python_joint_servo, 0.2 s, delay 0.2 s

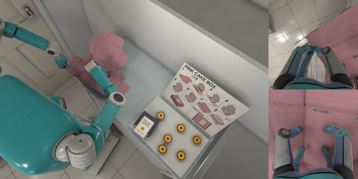R joints 60 4 -64 69 37 -81 -71, 494 42 875, 33 4 -94, -75 62 -24, 69, tips 0 -42 123, 41 0 123, 0 41 123, -42 0 123. L joints 85 66 -114 111 -97 52 73, 390 326 892, -1 4 -100, 98 19 0, 1, tips 0 7 123, 9 0 124, 0 -8 123, -98 0 106. Torso joints 528. Base. Camera 115 -464 1886, 36 22 -91, 53 -85 0
right.servo_j([1.042, 0.070, -1.108, 1.205, 0.647, -1.418, -1.239])
right.gripper.move(0.069)
right.move_thumb(0.000, -0.042, 0.123)
right.move_index(0.041, 0.000, 0.123)
right.move_middle(0.000, 0.041, 0.123)
right.move_ring(-0.042, 0.000, 0.123)
left.servo_j([1.476, 1.153, -1.997, 1.944, -1.695, 0.903, 1.278])
left.gripper.move(0.001)
left.move_thumb(0.000, 0.007, 0.123)
left.move_index(0.009, 0.000, 0.124)
left.move_middle(0.000, -0.008, 0.123)
left.move_ring(-0.098, 0.000, 0.106)
torso.move(0.528)
base.move(0.000, 0.000, 0.000)

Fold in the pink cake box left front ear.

right.servo_j([1.043, 0.074, -1.111, 1.216, 0.640, -1.422, -1.229])
right.gripper.move(0.079)
right.move_thumb(0.000, -0.041, 0.123)
right.move_index(0.047, 0.000, 0.125)
right.move_middle(0.000, 0.051, 0.124)
left.servo_j([1.528, 1.011, -1.991, 1.930, -1.689, 0.920, 1.195])
left.gripper.move(0.000)
left.move_index(0.007, 0.000, 0.123)
left.move_middle(0.000, -0.007, 0.123)
left.move_ring(-0.100, 0.000, 0.105)
torso.move(0.519)
